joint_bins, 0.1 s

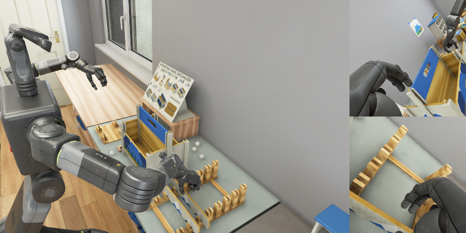R joints 83 63 -111 102 43 -41 65, 493 -324 905, -1 0 -100, 100 0 -1, 36, tips 15 21 124, 24 73 126, 6 72 125, -10 40 66, -21 39 59. L joints 109 103 -99 111 145 -61 -62, 335 355 1184, 25 -43 -87, -43 76 -50, 60, tips 15 -9 124, 24 -84 125, 6 -84 125, -10 -40 66, -21 -39 60. Torso joints 384. Base. Camera -2 -944 1719, 48 73 -49, 85 -53 4

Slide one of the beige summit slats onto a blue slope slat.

128 128 128 128 128 128 128 96 128 128 128 128 128 128 128 128 128 128 128 128 128 128 128 128 128 128 128 128 128 128 158 128 128 128 128 128 128 128 128 128 128 128 128 128 128 128 128 128 128 128
